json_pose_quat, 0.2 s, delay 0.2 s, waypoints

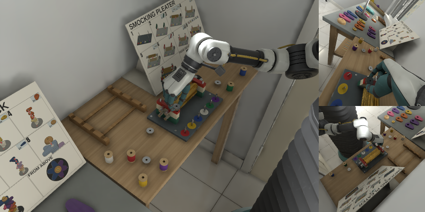R 446 -327 96, 0 0 -100, 80 60 0, 12, tips 14 28 124, 17 63 125, 7 45 70, -10 41 62, -21 40 56. Base. Camera 538 357 789, -4 -70 -71, -100 2 3
{"arm": {"position": [0.446, -0.327, 0.096], "rotation": [0.000, 0.447, 0.895, 0.002], "gripper": 0.012, "thumb": [0.014, 0.028, 0.124], "index": [0.017, 0.063, 0.125], "middle": [0.007, 0.045, 0.070], "ring": [-0.010, 0.041, 0.062], "little": [-0.021, 0.040, 0.056]}, "base": [0.000, 0.000, 0.000]}

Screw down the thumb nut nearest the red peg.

{"arm": {"position": [0.445, -0.327, 0.097], "rotation": [-0.001, 0.452, 0.892, -0.002], "gripper": 0.018, "thumb": [0.011, 0.023, 0.124], "index": [0.019, 0.068, 0.125], "middle": [0.007, 0.045, 0.069], "ring": [-0.010, 0.041, 0.060]}, "base": [0.000, 0.000, 0.001]}
